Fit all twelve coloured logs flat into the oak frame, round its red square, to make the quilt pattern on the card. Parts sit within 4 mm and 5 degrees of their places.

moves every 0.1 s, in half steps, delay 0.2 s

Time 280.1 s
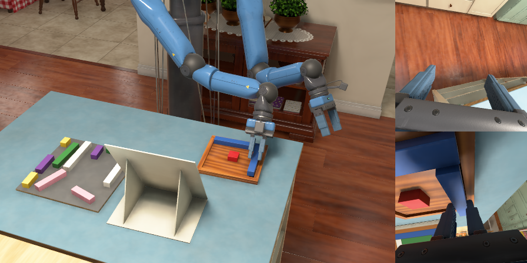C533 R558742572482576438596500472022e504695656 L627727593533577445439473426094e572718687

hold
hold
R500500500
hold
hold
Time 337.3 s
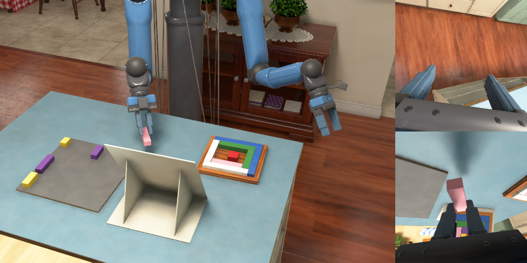C533 R467727588513583445597501524022e452723686 L627727593533577445439473426094e572718687

R603502502501526499500
R603500496501526499500
R602500489501526499500
R602500486501524499500
R602506483501524499500
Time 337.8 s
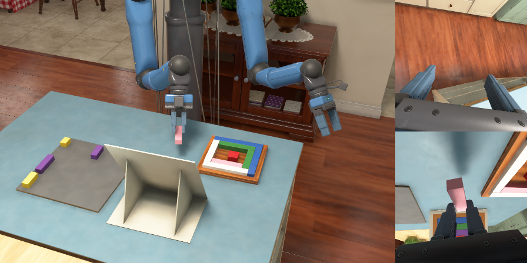C533 R495727590498583445600501498022e460721679 L627727593533577445439473426094e572718687

R598512482501522499500
R582522483501518499500
R564528488501514499500
R540528492500508500500
R517524497499504499500
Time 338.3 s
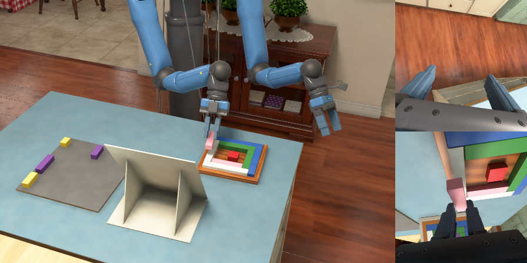C533 R523731585486584448597501474022e480713666 L627727593533577445439473426094e572718687

R503516500
hold
hold
hold
R500504500
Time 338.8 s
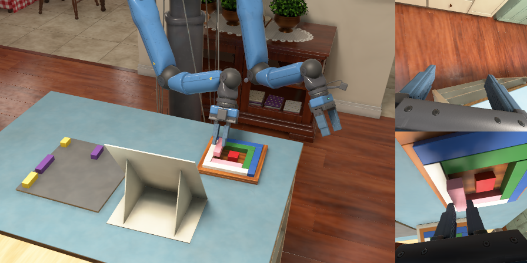C533 R527736584485584448596500471022e481713666 L627727593533577445439473426094e572718687

R501508499
R499510499
R499508499
R499504499
R500502497
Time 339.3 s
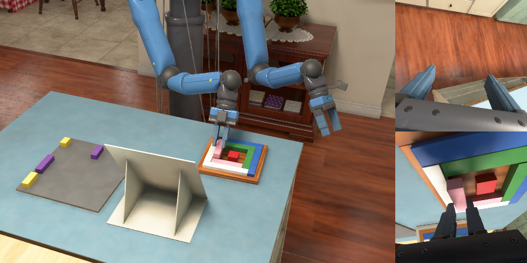C533 R527737584484584448596500471022e481713666 L627727593533577445439473426094e572718687

R499504499
R497508500497500500500
R497512503493500501500
R499512504492500503500
R500510506
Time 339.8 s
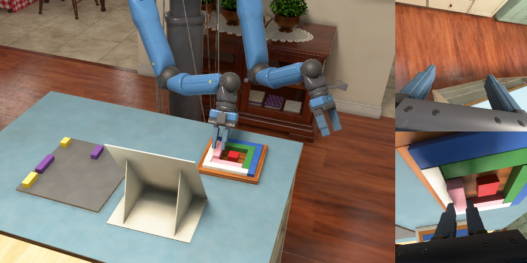C533 R527739584484583447596500471022e480714667 L627727593533577445439473426094e572718687

R499508504499500501513
R499506501499500501500
hold
hold
hold
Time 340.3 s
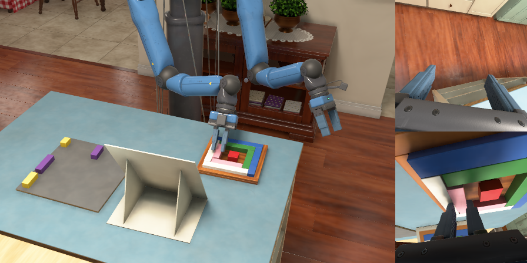C533 R527742584483581443596500471022e479715669 L627727593533577445439473426094e572718687

hold
hold
hold
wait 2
R500482500
R493464499
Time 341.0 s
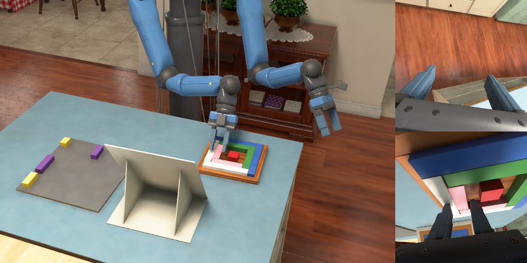C533 R526742584483581444596500471035e479715669 L627727593533577445439473426094e572718687

R467454496
R439456493
R412468491497500500500
R395482488
R391492487
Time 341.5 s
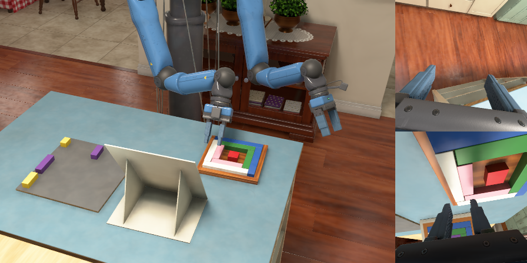C533 R517732583484581443596500472035e474717670 L627727593533577445439473426094e572718687

R391498487
R391500487499500501500
R391498487
R391498487
R391500487499500501500
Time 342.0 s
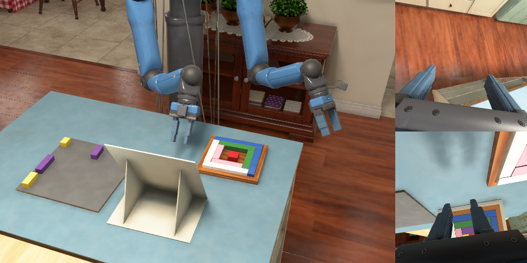C533 R490731580484580442596499472035e463720675 L627727593533577445439473426094e572718687

R391500487
R393498488497502503500
R393500488
R391500487497500500500
R391498487
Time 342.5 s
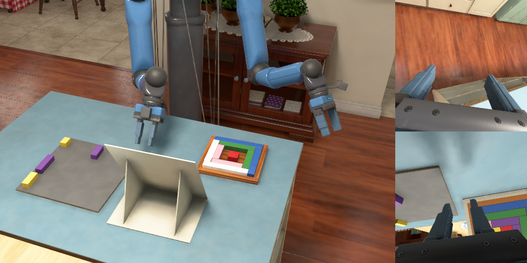C533 R460730576483579441596500472035e454722679 L627727593533577445439473426094e572718687

R391498487
R391500487
R393500488497500503500
R393498488
R393498488
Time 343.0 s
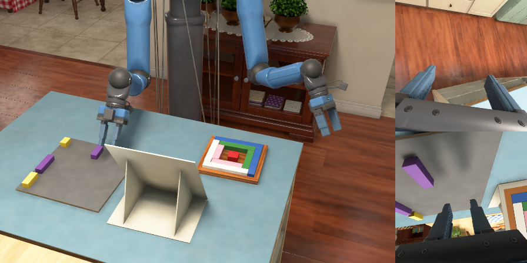C533 R430731573483579441596499472035e448722678 L627727593533577445439473426094e572718687

R391498487499502501500
R391500487
R393506488
R395512488499500501500
R412524491
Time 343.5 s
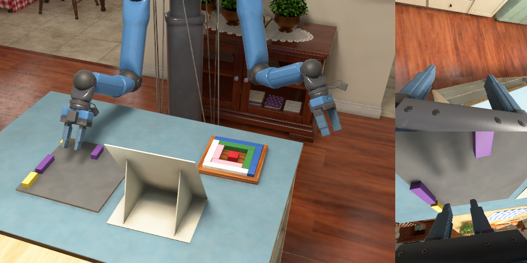C533 R400730569483578439596500472035e440719670 L627727593533577445439473426094e572718687

R434534493
R462536496
R487530499
R497516500
hold
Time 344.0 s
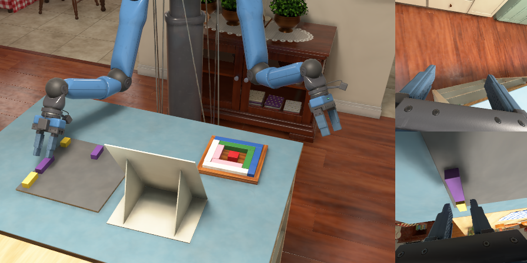C533 R378738566482577439596500472035e431716666 L627727593533577445439473426094e572718687

R501500501
hold
hold
hold
R500506500
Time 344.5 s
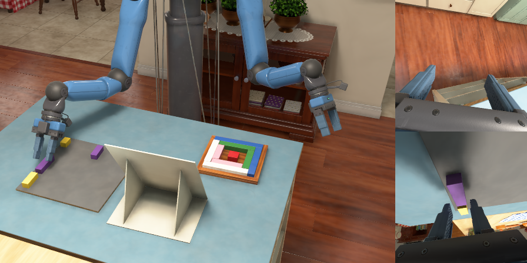C533 R378740566482577439596500472035e432716666 L627727593533577445439473426094e572718687

R500512500
R500512500
R500508500
hold
hold
R500500500499502499482
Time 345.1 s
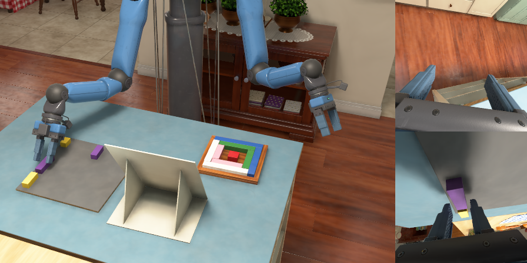C533 R378742566482577439596500472035e432717667 L627727593533577445439473426094e572718687

hold
R500500500500500500500
hold
hold
hold
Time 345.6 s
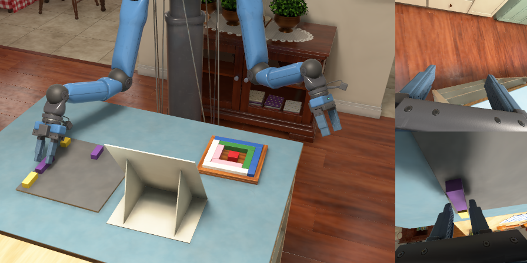C533 R378743566482577439596500471024e432717667 L627727593533577445439473426094e572718687

R500496500
R500482500
R503464500
R517446503500496500500
R535438504501490501500
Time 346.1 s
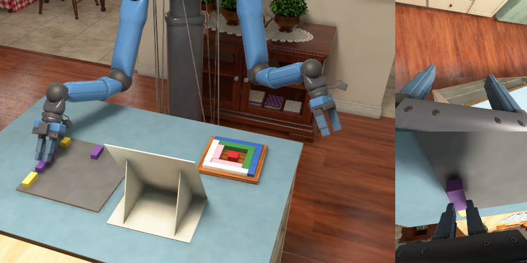C533 R378740566482577439596500472022e432717666 L627727593533577445439473426094e572718687

R565446509500482503500
R592464510499474501500
R606482513500472500500
R612492513501470501500
R612498513500470503500
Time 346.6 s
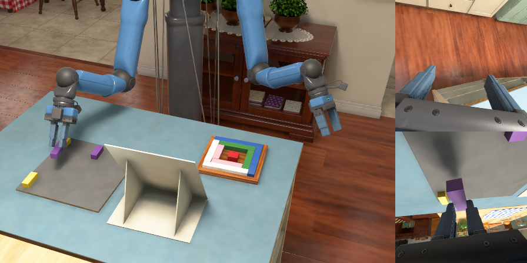C533 R395727568490576436599501486022e435718667 L627727593533577445439473426094e572718687

R610500512499470501500
R610500515500468500500
R610500515501468501500
R610500515500470503500
R610500515499470501500
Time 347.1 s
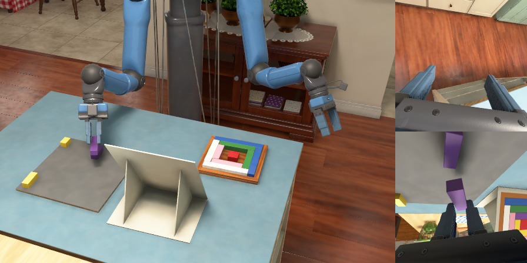C533 R425726572507577436599504515022e443721675 L627727593533577445439473426094e572718687

R610500515499470501500
R610500515499470501500
R610500515499470501500
R609500516500470500500
R609500516500470500500
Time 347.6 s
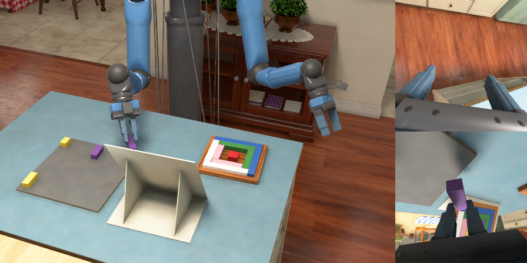C533 R455726576522576439591507541022e449722680 L627727593533577445439473426094e572718687

R609498516499470501500
R609498516499470501500
R609498516499470501500
R609500516497470500500
R609500516497470500500
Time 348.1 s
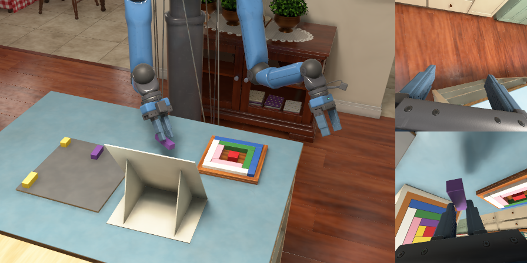C533 R486726581537577447576509565022e453722680 L627727593533577445439473426094e572718687

R609498516499470501500
R607498517500470500500
R607500517500470500500
R607502517497470500500
R606504516497470500500
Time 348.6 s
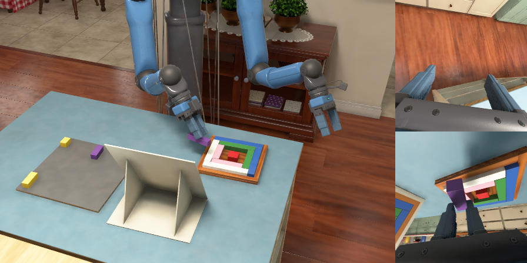C533 R516727585549576458554510583022e458721675 L627727593533577445439473426094e572718687

R600510516497472500500
R585522515499476501500
R565532512500482500500
R538532504499490499500
R514526503499496499500
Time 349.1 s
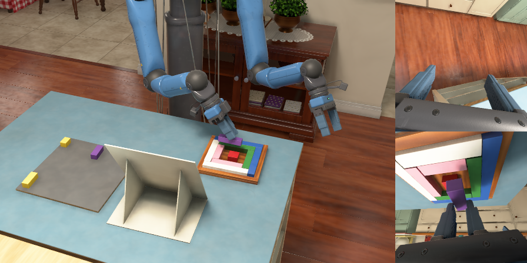C533 R542730590557577471531513594022e467718668 L627727593533577445439473426094e572718687

R501514501
hold
hold
R500506500
R501512499
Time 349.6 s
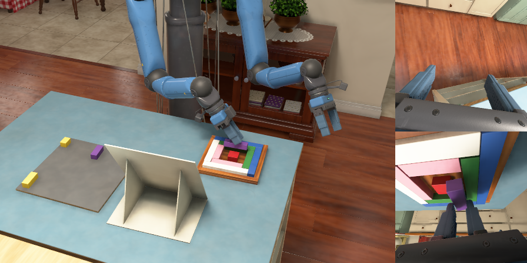C533 R546735590559576472528513595022e468718669 L627727593533577445439473426094e572718687

R500512500
R500508500
R499504501
R500502503
R501504501503500500500
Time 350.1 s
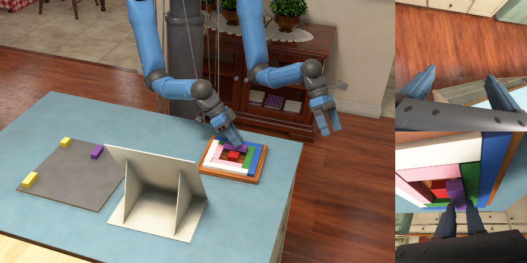C533 R546738590559576472529513595022e468718669 L627727593533577445439473426094e572718687

R500506500507500499500
R499510499513500499500
R499514499517500497500
R501512499513500496500
R500508500508500497513
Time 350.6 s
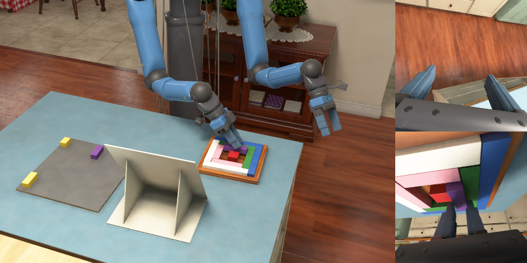C533 R546740590559577477529506596022e468717668 L627727593533577445439473426094e572718687

R500504500
hold
hold
hold
hold
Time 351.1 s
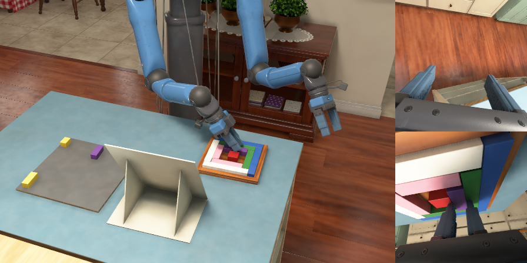C533 R546741590561577482529500596028e469717666 L627727593533577445439473426094e572718687

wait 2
R497482500
R490464501500502500500
R465456498500512500500
R436456495500524500500
R412468494500532500500
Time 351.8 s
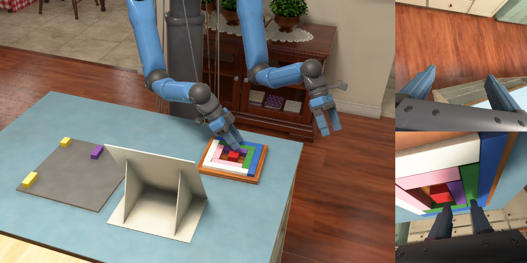C533 R545738590561577481529500596035e469716666 L627727593533577445439473426094e572718687

R397482492501536501500
R393492491501538501500
R393498491500538500500
R391502492500538500500
R391502492501538501500
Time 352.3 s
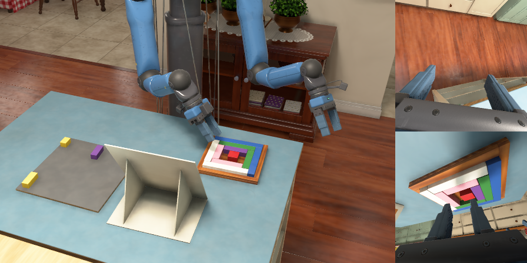C533 R521730588552578465556500583035e460720674 L627727593533577445439473426094e572718687

R390500494501540501500
R390500494500540500500
R390502494499538501500
R388502492500538503500
R390500494501540501500
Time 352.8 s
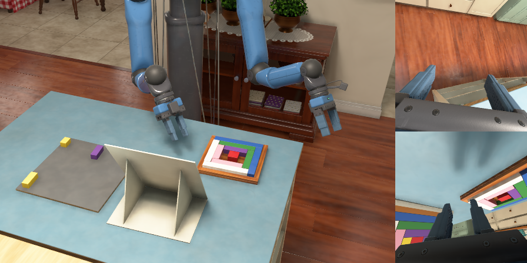C533 R488730586535578447584499554035e452723687 L627727593533577445439473426094e572718687

R388500495501540501500
R388502495501540501500
R388500495501540501500
R388500495501538501500
R387502497500538503500
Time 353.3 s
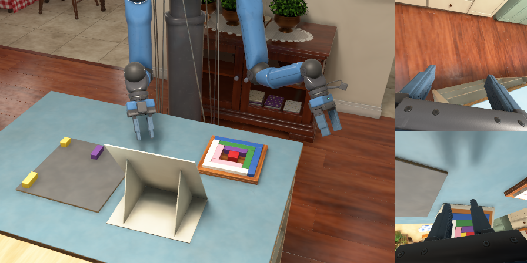C533 R461730585515578440597499524035e451723690 L627727593533577445439473426094e572718687

R387508497499540501500
R391514498500540500500
R405526498501534501500
R425536498501526501500
R456536498501516501500
